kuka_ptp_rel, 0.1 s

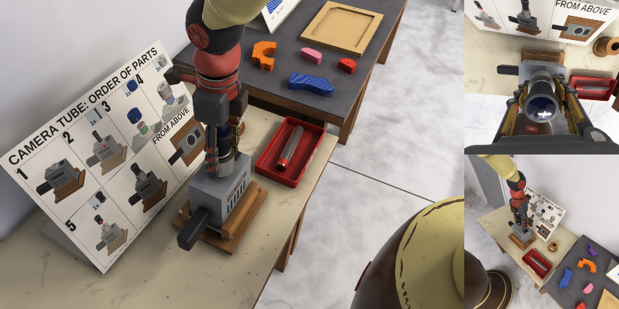R joints -2 12 27 106 0 35 167, 524 23 190, -1 0 -100, 27 -96 0, 54. Torso joints 267. Camera 213 402 756, 39 -53 -75, -80 -60 0

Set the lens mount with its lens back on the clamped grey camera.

PTP_REL {A1 0.00, A2 -0.04, A3 0.00, A4 0.05, A5 0.00, A6 -0.02, A7 0.00}
GRIP(63.5)
